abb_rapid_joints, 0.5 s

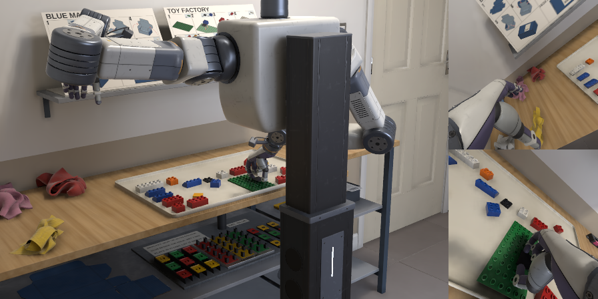R joints -12 35 -23 118 5 -61 41, 401 -221 17, -2 4 -100, 100 -2 -2, 16, tips 17 25 107, 17 67 108, 6 45 63, -10 43 56, -22 41 51. L joints 67 106 -51 137 85 -66 37, 379 381 397, 0 0 -100, -100 0 0, 96, tips 15 12 123, 21 -106 124, 4 -106 125, -13 -107 122, -28 -104 102. Torso joints 786. Base. Camera -1052 956 658, 78 -56 -27, -59 -81 -3
T_ROB_R: MoveAbsJ [-11.9,34.9,-23.3,118.3,4.9,-61.0,40.7], vmax, fine, tool0;
T_ROB_R: g_MoveTo 15.9;
T_ROB_R: Set_thumb [17.4,25.0,106.9];
T_ROB_R: Set_index [17.3,67.0,108.1];
T_ROB_R: Set_middle [6.1,44.9,63.1];
T_ROB_R: Set_ring [-10.1,43.4,55.7];
T_ROB_R: Set_little [-21.6,41.3,51.1];
T_ROB_L: MoveAbsJ [66.8,106.3,-50.9,136.9,85.2,-66.1,37.2], vmax, fine, tool0;
T_ROB_L: g_MoveTo 96.0;
T_ROB_L: Set_thumb [15.0,12.0,123.1];
T_ROB_L: Set_index [21.1,-105.7,124.2];
T_ROB_L: Set_middle [4.0,-106.2,125.3];
T_ROB_L: Set_ring [-12.6,-106.9,121.5];
T_ROB_L: Set_little [-28.2,-104.4,102.2];
Set_torso [785.6];
Set_base [0.0,0.0,0.0];

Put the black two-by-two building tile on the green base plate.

T_ROB_R: MoveAbsJ [-11.9,35.0,-22.9,117.5,7.5,-60.2,40.8], vmax, fine, tool0;
T_ROB_R: g_MoveTo 0.7;
T_ROB_R: Set_thumb [16.9,29.8,104.1];
T_ROB_R: Set_index [18.4,60.0,105.3];
T_ROB_R: Set_middle [6.1,44.6,63.5];
T_ROB_R: Set_ring [-10.2,43.7,55.5];
T_ROB_R: Set_little [-21.2,41.3,51.2];
T_ROB_L: MoveAbsJ [66.8,106.3,-50.9,136.9,85.1,-66.2,37.2], vmax, fine, tool0;
Set_base [0.0,-0.1,0.0];
